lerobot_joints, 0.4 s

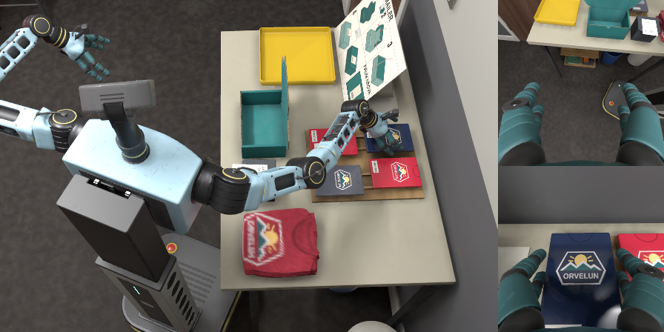R joints 48 34 -28 42 2 -64 158, 624 -580 857, 29 -63 -72, -91 -41 0, 97, tips 19 -57 131, 19 57 131, -19 61 130, -19 -61 129. L joints 72 107 -67 115 130 -68 34, 401 360 1079, 32 -57 -76, -87 -50 0, 112, tips 19 66 131, 19 -66 131, -19 -66 131, -19 66 131. Torso joints 710. Base. Camera -411 -515 2328, 44 20 -87, 39 -92 -2
{"right_j1.pos": 48.3, "right_j2.pos": 33.6, "right_j3.pos": -27.6, "right_j4.pos": 42.3, "right_j5.pos": 1.9, "right_j6.pos": -64.1, "right_j7.pos": 158.3, "right_grip.pos": 87, "right_thumb_x.pos": 18.6, "right_thumb_y.pos": -56.7, "right_thumb_z.pos": 131.2, "right_index_x.pos": 18.6, "right_index_y.pos": 56.7, "right_index_z.pos": 130.9, "right_middle_x.pos": -18.6, "right_middle_y.pos": 61.1, "right_middle_z.pos": 129.8, "right_ring_x.pos": -18.6, "right_ring_y.pos": -61.3, "right_ring_z.pos": 129.4, "left_j1.pos": 72.3, "left_j2.pos": 106.7, "left_j3.pos": -67.0, "left_j4.pos": 114.8, "left_j5.pos": 130.3, "left_j6.pos": -68.3, "left_j7.pos": 33.6, "left_grip.pos": 100, "left_thumb_x.pos": 18.6, "left_thumb_y.pos": 66.1, "left_thumb_z.pos": 131.0, "left_index_x.pos": 18.6, "left_index_y.pos": -66.1, "left_index_z.pos": 131.0, "left_middle_x.pos": -18.6, "left_middle_y.pos": -66.1, "left_middle_z.pos": 131.0, "left_ring_x.pos": -18.6, "left_ring_y.pos": 66.1, "left_ring_z.pos": 131.0, "t1.pos": 710.3, "forward.pos": 0.0, "left.pos": 0.0, "turn_left.pos": 0.0}

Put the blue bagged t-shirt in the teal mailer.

{"right_j1.pos": 32.2, "right_j2.pos": 48.4, "right_j3.pos": -23.0, "right_j4.pos": 80.0, "right_j5.pos": 13.1, "right_j6.pos": -78.4, "right_j7.pos": 155.5, "right_grip.pos": 87, "right_thumb_x.pos": 18.6, "right_thumb_y.pos": -56.9, "right_thumb_z.pos": 131.2, "right_index_x.pos": 18.6, "right_index_y.pos": 57.0, "right_index_z.pos": 130.9, "right_middle_x.pos": -18.6, "right_middle_y.pos": 42.1, "right_middle_z.pos": 134.0, "right_ring_x.pos": -18.6, "right_ring_y.pos": -42.3, "right_ring_z.pos": 133.9, "left_j1.pos": 72.3, "left_j2.pos": 106.7, "left_j3.pos": -67.0, "left_j4.pos": 114.8, "left_j5.pos": 130.3, "left_j6.pos": -68.3, "left_j7.pos": 33.6, "left_grip.pos": 100, "left_thumb_x.pos": 18.6, "left_thumb_y.pos": 66.1, "left_thumb_z.pos": 131.0, "left_index_x.pos": 18.6, "left_index_y.pos": -66.2, "left_index_z.pos": 131.0, "left_middle_x.pos": -18.6, "left_middle_y.pos": -66.2, "left_middle_z.pos": 131.0, "left_ring_x.pos": -18.6, "left_ring_y.pos": 66.2, "left_ring_z.pos": 131.0, "t1.pos": 710.1, "forward.pos": 0.0, "left.pos": -0.1, "turn_left.pos": 0.0}
